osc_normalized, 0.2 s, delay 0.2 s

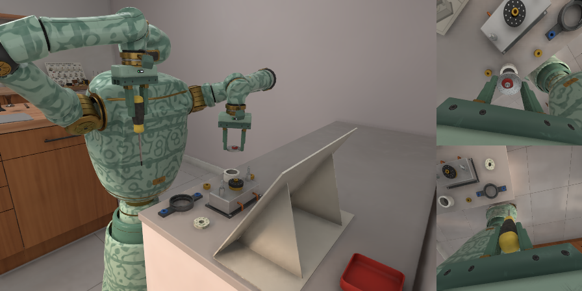R 317 -166 296, -1 0 -100, 5 -100 0, 29. L 405 151 140, 0 -1 -100, -81 -58 0, 49. Base. Camera 960 -549 447, -63 70 -32, 74 67 2

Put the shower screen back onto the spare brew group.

[0.000, 0.000, 0.000, 0.000, 0.000, 0.000, 0.65, 0.134, -0.142, 0.006, 0.000, 0.000, 0.000, 0.23, 0.000, 0.000, 0.000]
